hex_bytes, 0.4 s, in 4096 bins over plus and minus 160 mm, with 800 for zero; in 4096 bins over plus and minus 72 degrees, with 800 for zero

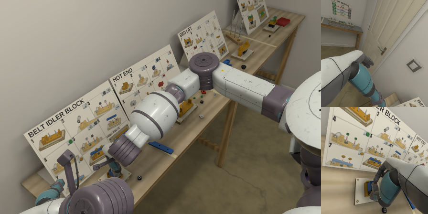R -185 950 717, -1 100 -1, -40 1 91, 1, tips 24 42 132, 28 71 135, 9 55 80. L -288 593 347, -42 61 67, 74 -19 64, 119, tips 21 13 152, 30 -130 154, 6 -130 154. Base. Camera 1017, 0 65 76, 100 0 0

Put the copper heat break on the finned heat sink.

8008077FF8007FE805EA87FD7AE80A7F18678008007F3836800800800800800800000800800800800800800800800800800800800
